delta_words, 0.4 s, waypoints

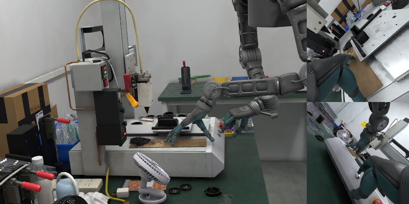R 290 526 1494, -51 85 9, -82 -45 -35, 34, tips 15 13 124, 16 80 125, 6 44 74, -10 40 66. L 120 507 1354, 5 98 -17, 98 -8 -17, 96, tips 16 28 116, 25 -134 108, 4 -153 102, -14 -125 113. Base. Camera 629, -2 24 97, 100 7 0

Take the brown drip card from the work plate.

R right 1 open 1t500499500i500500500m500500500r500500499 L right 59 down 1 near 21 tipaway 0t500501500i499507505r500499500 B500500500
